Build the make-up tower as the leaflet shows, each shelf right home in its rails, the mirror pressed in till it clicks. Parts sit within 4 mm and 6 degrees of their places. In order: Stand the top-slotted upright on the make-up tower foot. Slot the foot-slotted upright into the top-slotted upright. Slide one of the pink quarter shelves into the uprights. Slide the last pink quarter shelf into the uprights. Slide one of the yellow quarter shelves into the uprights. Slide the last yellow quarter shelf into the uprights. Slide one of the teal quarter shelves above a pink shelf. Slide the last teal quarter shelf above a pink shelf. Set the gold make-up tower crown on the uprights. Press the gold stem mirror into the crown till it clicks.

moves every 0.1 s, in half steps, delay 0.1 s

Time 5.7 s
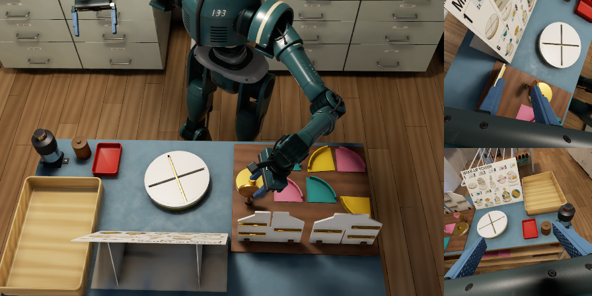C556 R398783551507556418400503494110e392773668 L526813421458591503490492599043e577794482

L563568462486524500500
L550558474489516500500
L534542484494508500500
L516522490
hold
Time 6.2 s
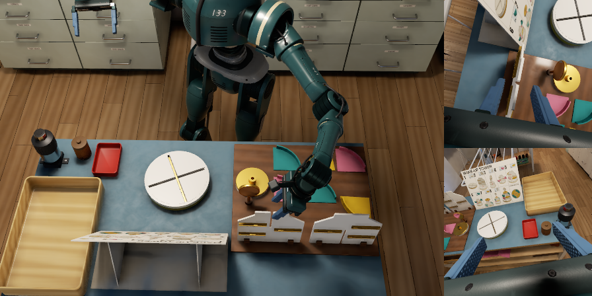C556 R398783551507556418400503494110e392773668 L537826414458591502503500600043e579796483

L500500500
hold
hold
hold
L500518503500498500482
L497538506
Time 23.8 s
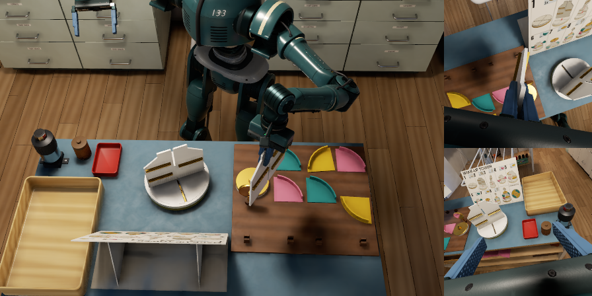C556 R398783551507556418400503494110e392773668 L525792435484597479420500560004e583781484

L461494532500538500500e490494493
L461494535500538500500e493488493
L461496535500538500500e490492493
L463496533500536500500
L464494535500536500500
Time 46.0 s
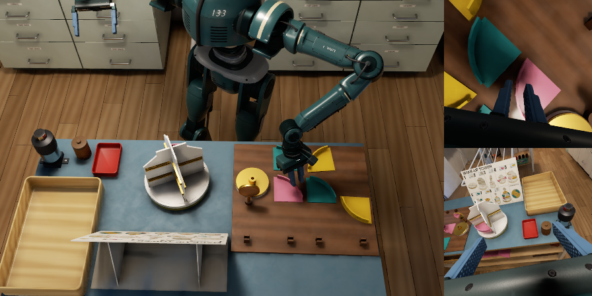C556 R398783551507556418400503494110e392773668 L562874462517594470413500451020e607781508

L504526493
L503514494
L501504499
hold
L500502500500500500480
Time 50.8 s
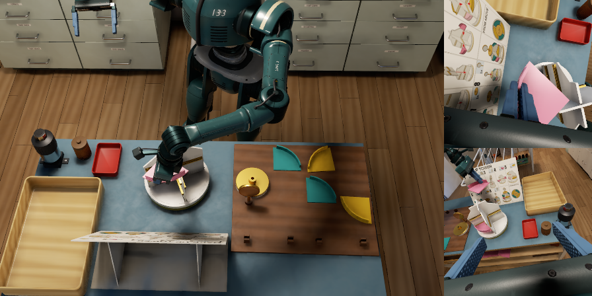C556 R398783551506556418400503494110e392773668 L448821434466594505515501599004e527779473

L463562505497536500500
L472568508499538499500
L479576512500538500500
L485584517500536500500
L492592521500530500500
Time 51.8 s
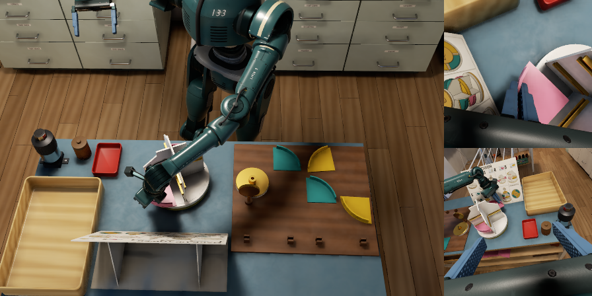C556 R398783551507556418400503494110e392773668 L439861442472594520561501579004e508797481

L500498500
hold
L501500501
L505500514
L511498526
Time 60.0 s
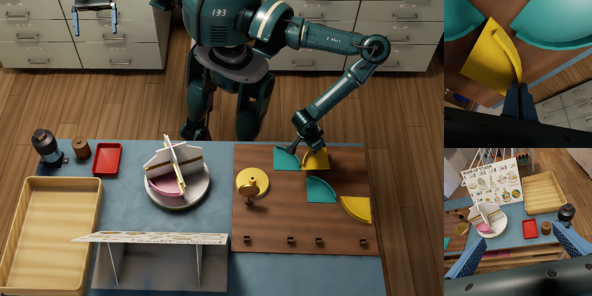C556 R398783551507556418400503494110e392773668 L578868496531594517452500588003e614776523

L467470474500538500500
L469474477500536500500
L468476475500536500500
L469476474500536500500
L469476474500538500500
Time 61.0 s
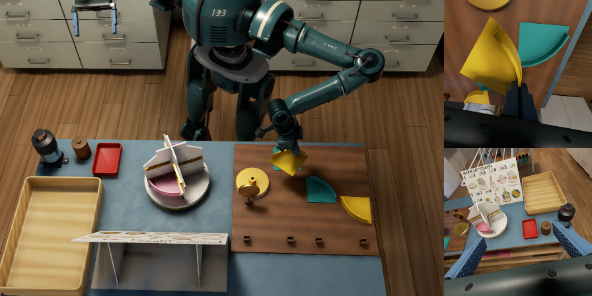C556 R398783551507556418400503494110e392773668 L559853482535593492524499597003e607780509

L467478474500538500500
L468480475500536500500
L465480475500536500500
L464480477500536500500
L462480475501538501500
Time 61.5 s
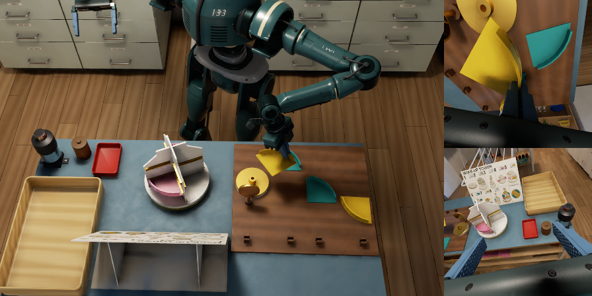C556 R398783551507556418400503494110e392773668 L549847475530593481557499582003e604781503

L464482477501538501500
L461484477500536500500
L461484477500536500500
L460486475500536500500
L458490476500538500500
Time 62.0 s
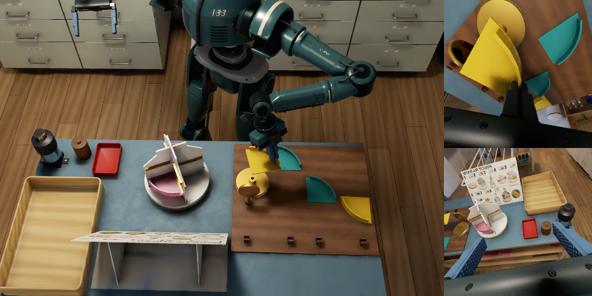C556 R398783551507556418400503494110e392773668 L538842468521594472582498557003e599782498

L458494479500536500500
L458494479499536501500
L455496479499538501500e482496481
L457500481500538500500e481494480
L455504482501536501500
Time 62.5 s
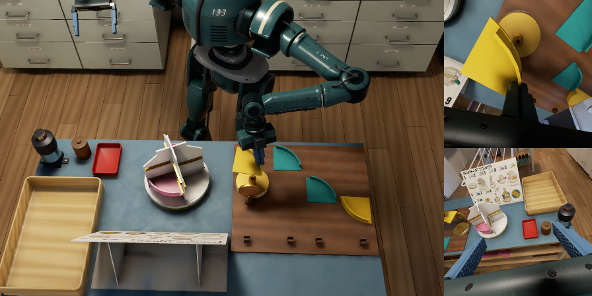C556 R398783551507556417400503494110e392773669 L526841462510594466597498524003e594781492

L457506484501536501500
L455508485500538500500
L455510485500536500500
L456510486500536500500
L455512488501538501500
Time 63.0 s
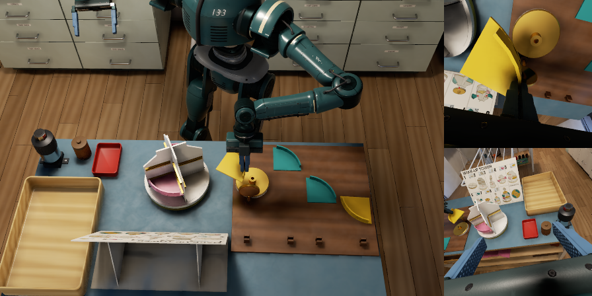C556 R398783551507556418400503494110e392773668 L514844458498594466599498489003e588783487

L455514488501538501500
L455514488499536501500
L455514488499536501500
L454514489500536500500
L444518487500536500500e461500477
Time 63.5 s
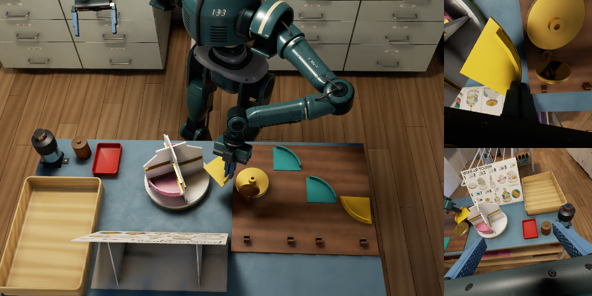C556 R398783551507556418400503494110e392773668 L502847454487594468591498458003e583784484

L434524483500534500500
L438520482500524500500
L452518488501512501500
L473510492
L492502497
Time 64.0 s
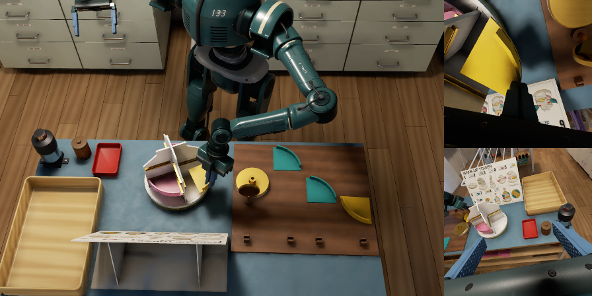C556 R398783551507556418400503494110e392774668 L487853451480594472579499439003e571786478

hold
hold
L487498504500504500500
L472498508499506499500
L466496511499506499500
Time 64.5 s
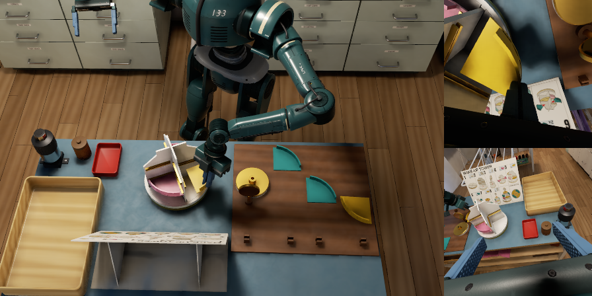C556 R398783551507556418400503494110e392774668 L484853451480594472578498437003e567786476

L469496511500506500500
L476498507
L483500505500502500500
L486500505
L487500507
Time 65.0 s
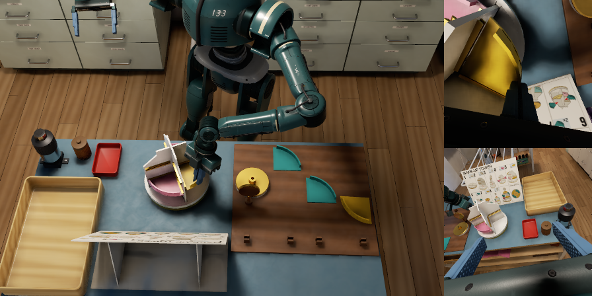C556 R398783551507556418400503494110e392774668 L478852453479594473576498435003e563787475

L487500507
L487500507
hold
hold
hold
L496500501501500501514
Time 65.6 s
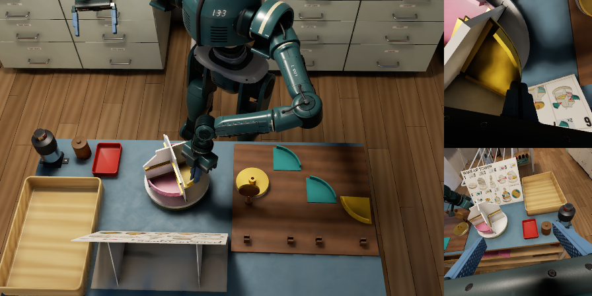C556 R398783551507556418400503494110e392774668 L476852454480594473576498435003e560787474

hold
hold
hold
hold
hold
hold
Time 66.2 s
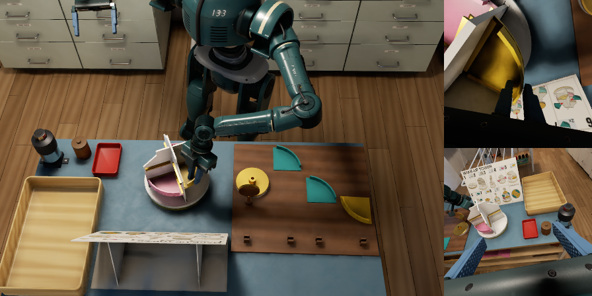C556 R398783551507556418400503494110e392774668 L475852454479594474576498435017e560787474

L501476499
L509456497499498499500
L537456492500494494500
L570468486504488490500
L589482484507480487500
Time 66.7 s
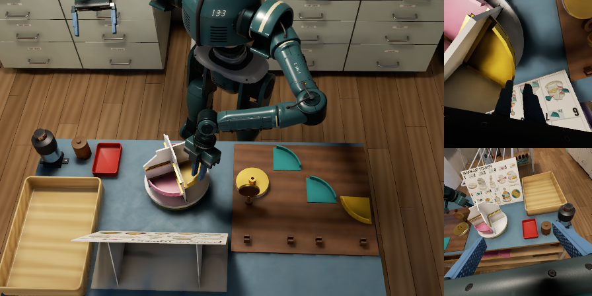C556 R398783551507556418400503494110e392774668 L483844453484595474579496438017e566783476

L597490482507470485513
L592496484505466485500
L582500485503464486500
L582502485503464486500
L582502485502464487500
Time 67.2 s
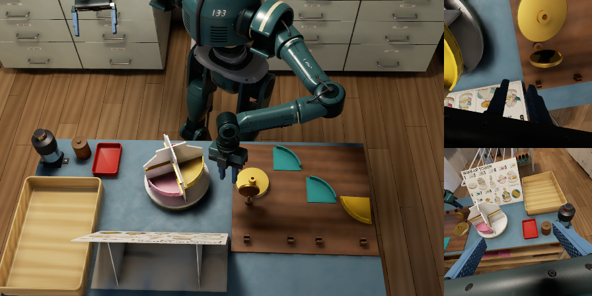C556 R398783551507556418400503494110e392774668 L508843449505597477593487466030e577782480

L584504486500464486500
L584506486499464484500e529494516
L584506486497464486500e528494518
L584508486496464487500e529498519
L587510486493464493500
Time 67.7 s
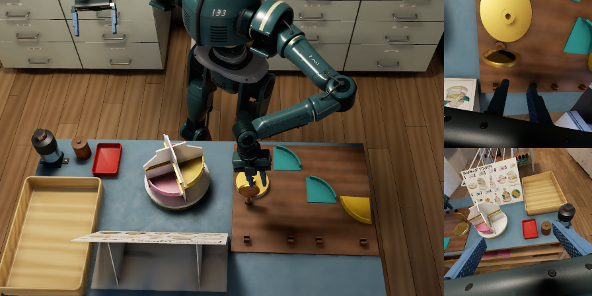C556 R398783551507556417400503494110e392773668 L531844445524595480597475499030e586781486

L585510485490464498500
L584514486491466503500
L585516488491466505500
L585516488490464507500
L585518488487464507500
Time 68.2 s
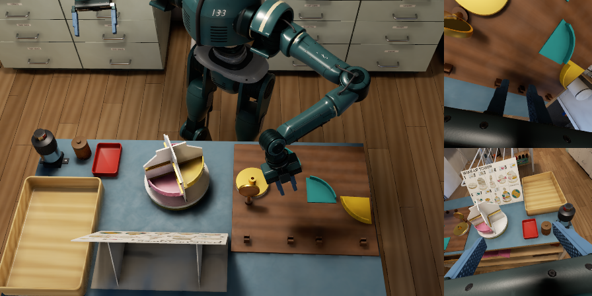C556 R398783551507556418400503494110e392773668 L556848441528594482592479534030e598781496

L584520489487466507500
L585522491490464507500
L582522490490464507500
L582524493490466507500
L581526495490466507500
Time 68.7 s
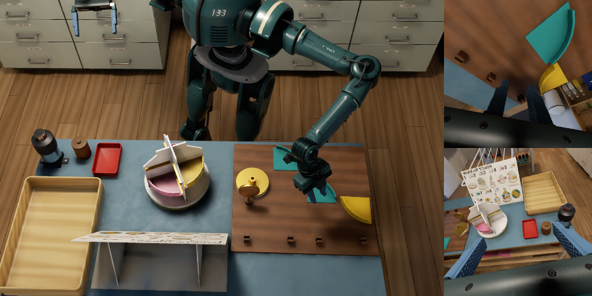C556 R398783551507556418400503494110e392773668 L579854438529594481575490565030e606780506

L582528496490466507500
L591532496490470507500
L593532496491476505500e516500523
L578526497494484503500e511502517
L557516498e507500510
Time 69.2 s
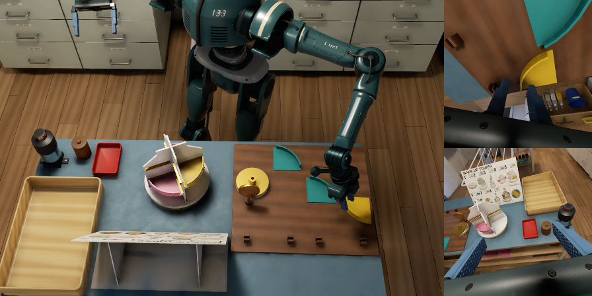C556 R398783551507556418400503494110e392774668 L603862438528594481557500582030e610780512

L530508499500498500500e504498504
Le503500500
hold
hold
hold
hold
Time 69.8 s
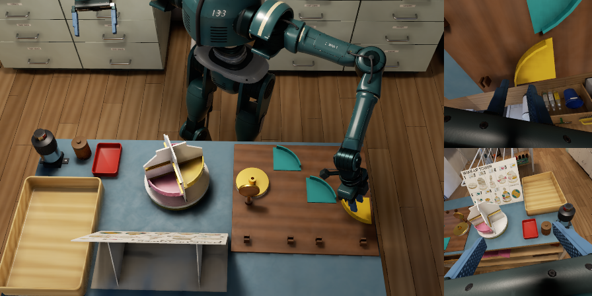C556 R398783551507556418400503494110e392774668 L607863437528594481556500583030e610780513

L507526493500500500490
L514552486
L515556483
L513550488
L510538493
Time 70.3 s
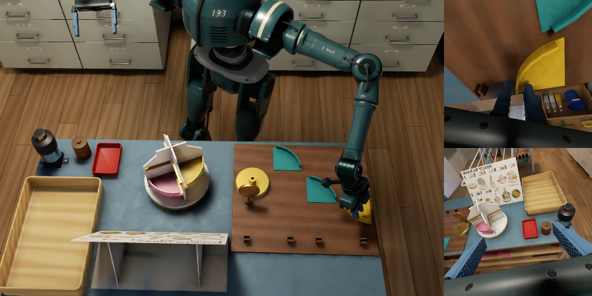C556 R398783551507556418400503494110e392774668 L610874434529594481556500583020e606782506

L509528495497500500500
hold
L500504500
L500500500
L500500500500500500480
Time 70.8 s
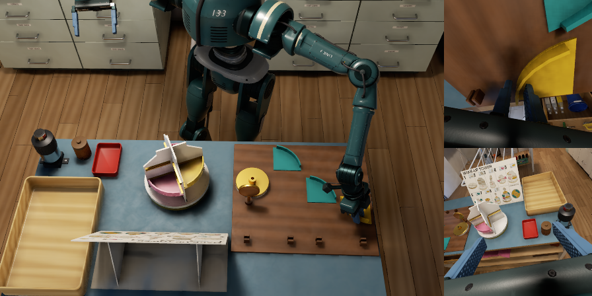C556 R398783551507556418400503494110e392774668 L611878434529594480556501583020e604783504

hold
hold
hold
hold
hold
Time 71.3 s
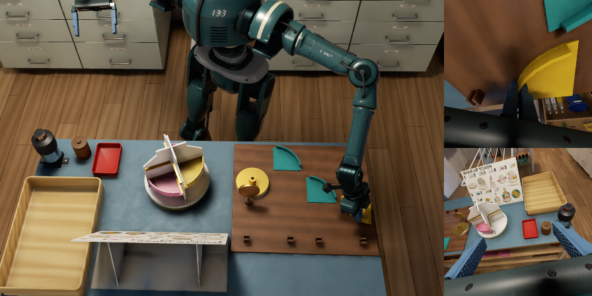C556 R398783551507556418400503494110e392774668 L611878434529594480556501583003e604783504

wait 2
L496474501
L486448503
L457436505500502500500
L430438511501504499500
L413440514501508499500
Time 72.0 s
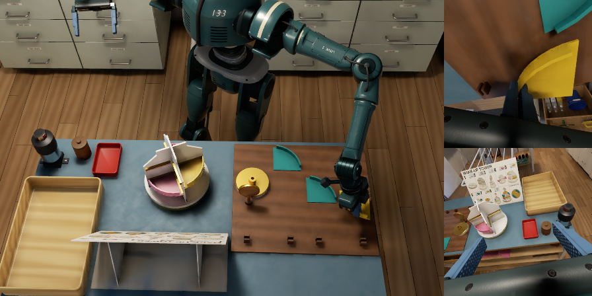C556 R398783551507556418400503494110e392774668 L606869434528594480556501583003e607781508

L409446515500510500500
L406452515500512500500
L403456515501516501500
L402458516501518501500
L401460518500518500500
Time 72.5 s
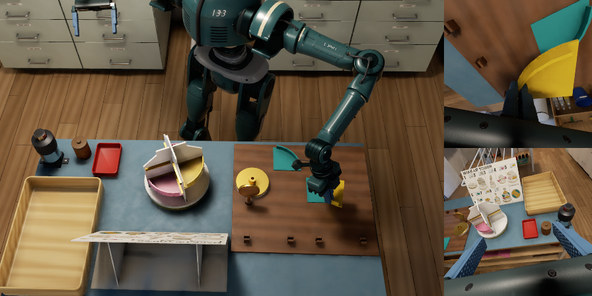C556 R398783551507556418400503494110e392774668 L581854438526594477565500576003e608780509

L401460518500518500500
L402462516501516501500
L401464518501518501500
L399464519500518500500e464498454
Re504490502 L399464519500518500500e456492451
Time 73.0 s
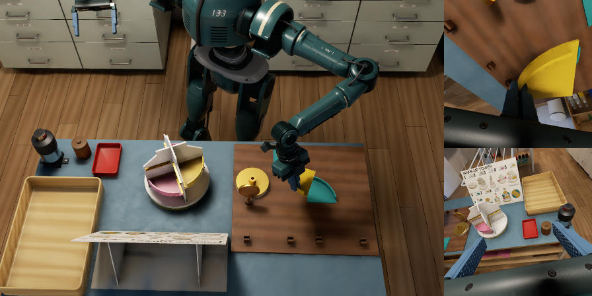C556 R398783551507556418400503494110e392773668 L550842444521594473578501562003e600781498

Re503496500 L399466519500518500500e452490449
L401466520500518500500
L401466520500518500500
L401468520500518500500
L401468520500518500500
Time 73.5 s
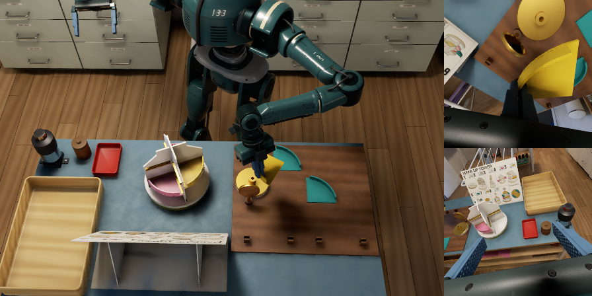C556 R398783551507556418400503494110e392773669 L522833449516594469588501548003e583778484

L399468522501516501500
L398470523501518501500
L399472522500518500500e413480467
Re499506499 L398472523500518500500e412478471
L396472525499518501500e408478480
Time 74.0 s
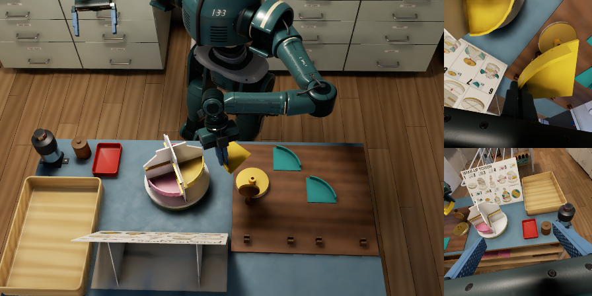C556 R398783551507556418400503494110e392773669 L494824456511594467595500533003e560774474

L398474526499518501500e408486485
L399476525500518500500e408488491
L396478527500518500500e404484498
L396480527499518501500
L398484529500518503500
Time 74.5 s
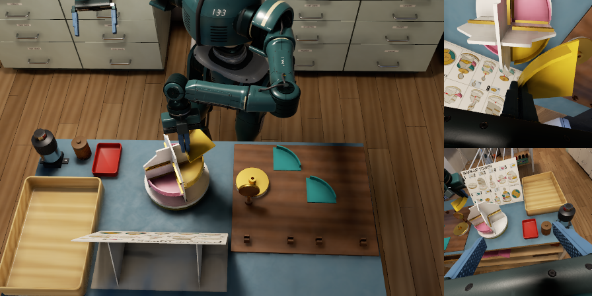C556 R398783551507556418400503494110e392773668 L468818462506594466598500518003e539771472

L396488530501518501500
L396492530500518500500
L397500532499518501500
L399512533499518501500
L409536532499518501500
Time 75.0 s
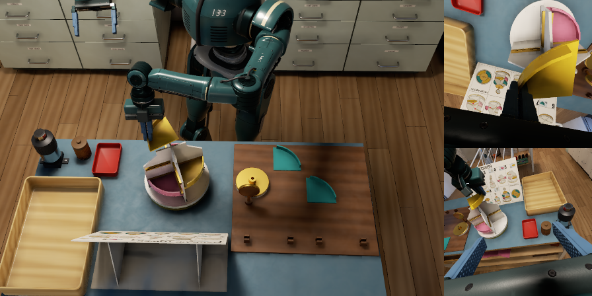C556 R398783551507556418400503494110e392773668 L436816472499594466600501499003e508769480

L420558529499516501500
L446580521500514503500
L474596514501512501500
L496606504
L509602497500504500500
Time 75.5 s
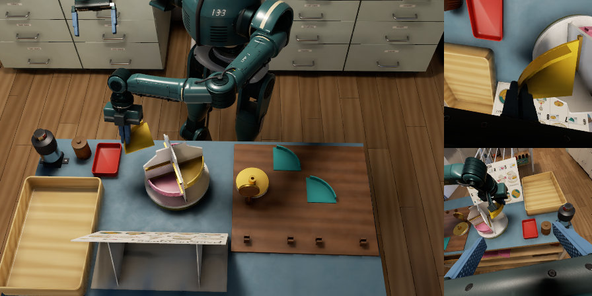C556 R398783551507556418400503494110e392773668 L421836478494594466599501486003e498781485

L516580496
L514556497
L509530497
L501510499
hold
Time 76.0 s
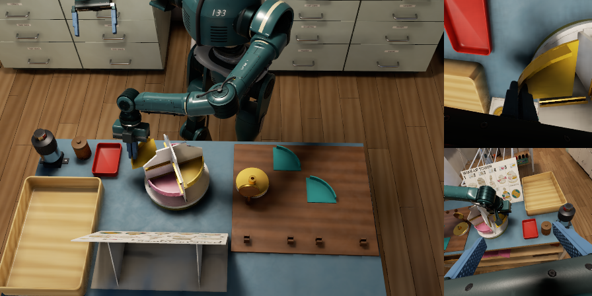C556 R398783551507556418400503494110e392773668 L423852477494594466599501485003e499787484

L501500501
hold
L504500499
L519500493501498501500
L533498491500496503500
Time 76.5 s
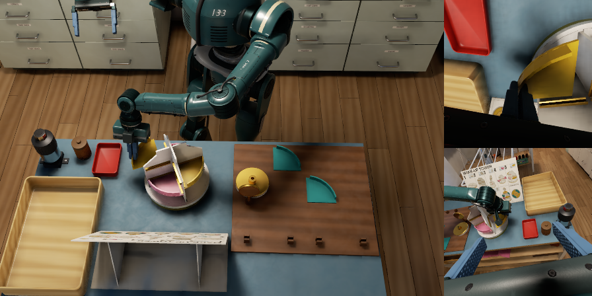C556 R398783551507556418400503494110e392773668 L424853477494594466599501485003e501787483

L534498489501496501500
L530500491
L523500492500498500500
L519500493
L519500493
